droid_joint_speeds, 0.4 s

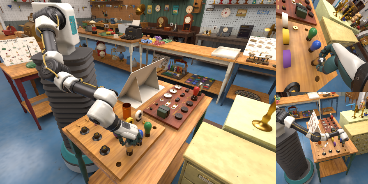R joints 22 48 53 69 -57 -44, 454 -604 75, 0 0 -100, 99 16 0, 35, tips 15 20 124, 24 70 125, 6 71 125, -10 40 66, -21 39 60. Torso joints 445. Base. Camera 480 -1033 597, 2 86 -51, 100 -1 1

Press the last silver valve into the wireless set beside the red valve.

[0.00, 0.00, 0.00, 0.00, 0.00, 0.00, 0.81, 0.002, 0.030, -0.005, -0.002, -0.014, -0.002, 0.000, -0.001, -0.002, 0.000, 0.000, -0.006, 0.001, 0.000, -0.011, 0.000, 0.000, 0.000, 0.000]
